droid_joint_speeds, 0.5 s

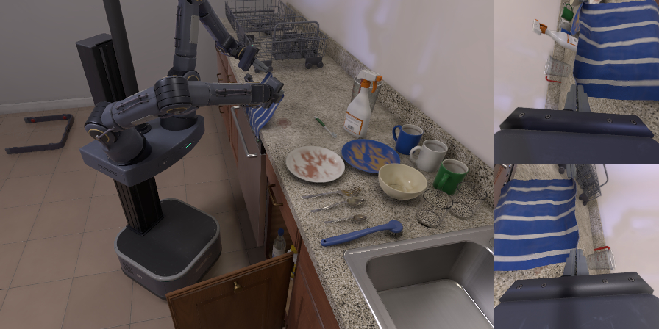R joints -19 66 39 75 18 18 33, 451 337 945, 0 93 -37, 35 35 87, 2. L joints 78 -3 -8 125 81 66 -31, 284 510 945, 92 8 -38, -34 -33 -88, 2. Torso joints 528. Camera 990 -775 1555, -41 66 -62, 85 53 0

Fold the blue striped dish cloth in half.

[-0.22, 0.39, -0.15, -0.72, -0.04, 0.31, 0.04, 1.00, -0.15, 0.38, 0.11, -0.33, 0.14, -0.23, 0.01, 1.00, 0.000]
